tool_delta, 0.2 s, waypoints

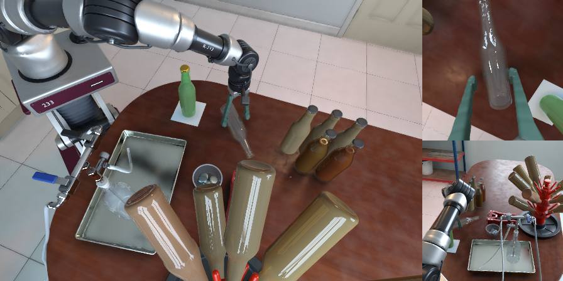R 110 697 508, 4 99 -11, -93 0 -37, 78. Camera 732, 2 86 51, 100 -3 0

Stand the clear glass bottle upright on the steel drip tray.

R511500501501474500500
